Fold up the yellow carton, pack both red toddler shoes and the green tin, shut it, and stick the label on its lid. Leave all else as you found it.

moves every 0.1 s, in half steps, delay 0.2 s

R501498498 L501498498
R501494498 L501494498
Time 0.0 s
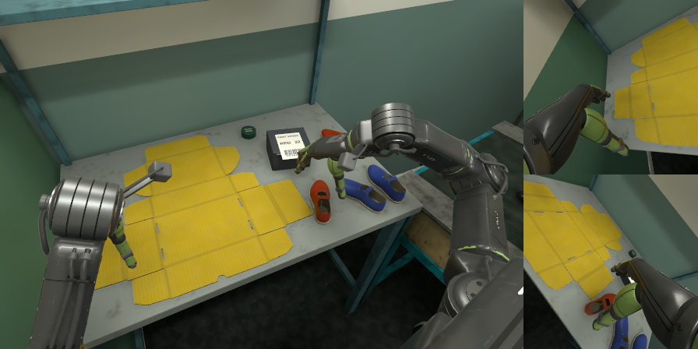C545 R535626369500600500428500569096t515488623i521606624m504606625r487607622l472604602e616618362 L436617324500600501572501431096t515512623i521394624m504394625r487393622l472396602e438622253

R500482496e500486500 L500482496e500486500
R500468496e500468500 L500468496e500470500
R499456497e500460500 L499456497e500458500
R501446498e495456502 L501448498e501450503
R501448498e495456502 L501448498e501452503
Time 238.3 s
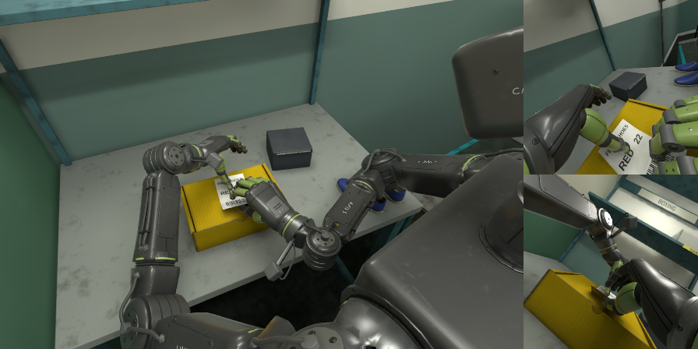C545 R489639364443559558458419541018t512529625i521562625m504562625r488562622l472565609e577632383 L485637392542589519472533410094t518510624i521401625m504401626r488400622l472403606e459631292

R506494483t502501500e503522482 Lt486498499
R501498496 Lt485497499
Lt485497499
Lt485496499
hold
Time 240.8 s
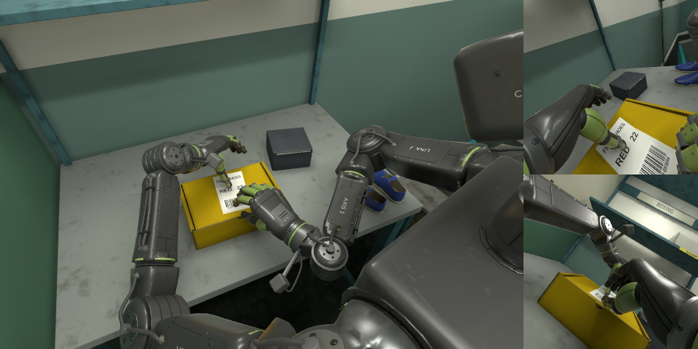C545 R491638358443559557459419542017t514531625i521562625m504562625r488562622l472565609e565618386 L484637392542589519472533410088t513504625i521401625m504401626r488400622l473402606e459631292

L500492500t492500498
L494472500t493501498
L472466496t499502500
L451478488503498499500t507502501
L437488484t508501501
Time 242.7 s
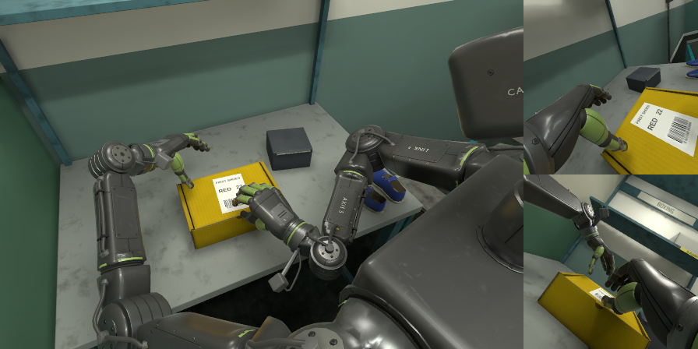C545 R491638359443559557458419542017t514531625i521562625m504562625r488562622l472565609e565618386 L461632388542588522474535410090t515506624i521401625m504401626r488400622l473402606e454625289

R500498500 L500498500 B499500499
R497498503 L497498501 B497501498
R496498505500498500500 L495498502500498500500 B495502495
R493498506500496500500 L490496503500496500500 B493503493
R490498509500496500500 L485496505500496500500 B490504491
R487498512502496501500e503488508 L482498508500496500500 B488505490
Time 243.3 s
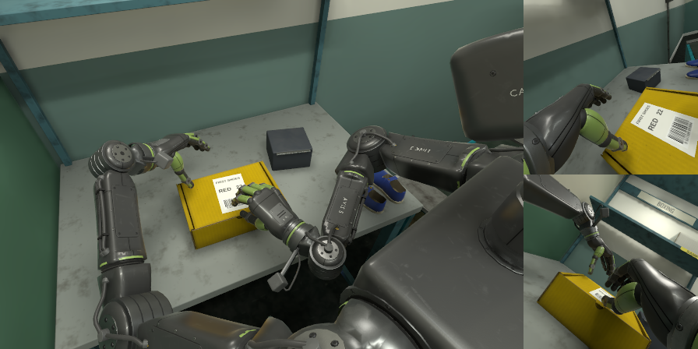C545 R491638359443559557458419542017t514531625i521562625m504562625r488562622l472565609e566618385 L461632388542588522474535410090t515506624i521401625m504401626r488400622l473402606e454625289

R484498513502496501500e503486510 L480498507502496501500 B487505489
R482498512500496500500e505490508 L478498507502494501500 B487505488
R483498515500494500500e506490507 L477498508499494502500 B486506487
R483498517500494500500e505488508 L479496511499496502500 B486506487
R483498515e502492505 L479498509500496500500 B487505488
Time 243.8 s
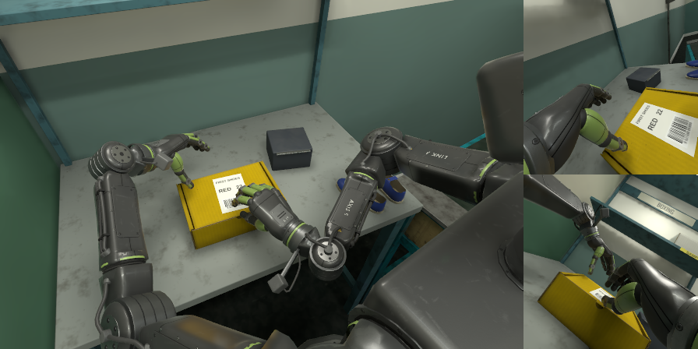C545 R491638359443559558458419541017t514531625i521562625m504562625r488562622l472565609e573615380 L461632388542588522475535410090t515506624i521401625m504401626r488400622l473402606e456623289

R487496512499496502500e504492506 L482498508500496500500 B488505489
R487496512499496502500 L484496507500496500500 B489505490
R490498509500496500500 L485498505500496500500 B491504492
R493498506 L488498504 B493503494
R495498507500498500500 L494498504499498502500 B495502496
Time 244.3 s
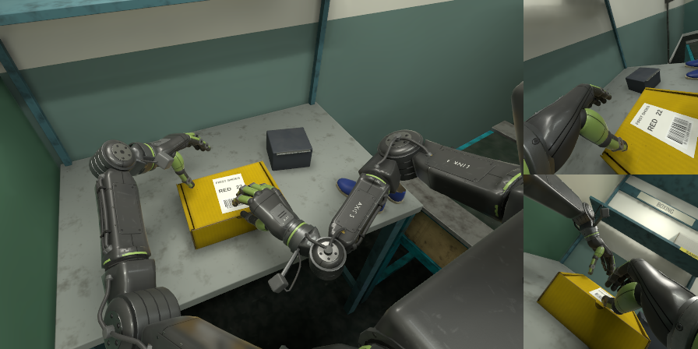C545 R491638359443559558459419542017t514531625i521562625m504562625r488562622l472565609e580613374 L462632388542588522474535410090t515506624i521401625m504401626r488400622l473402606e458620289

B498501497
hold
hold
hold
R503498497
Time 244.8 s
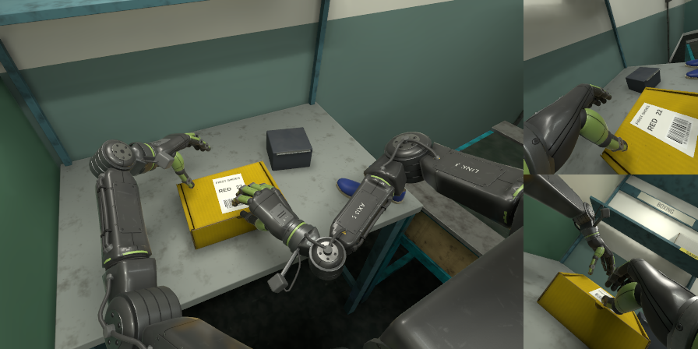C545 R491638359443559558459419542017t514531625i521562625m504562625r488562622l472565609e582612372 L462632388542588521474534410090t515506624i521401625m504401626r488400622l473402606e458619289

hold
hold
hold
Rt501501500i500501500
Rt517506499i501510502m500507502r500502500
Rt541524490i503545497m499533505r499513503l498506500
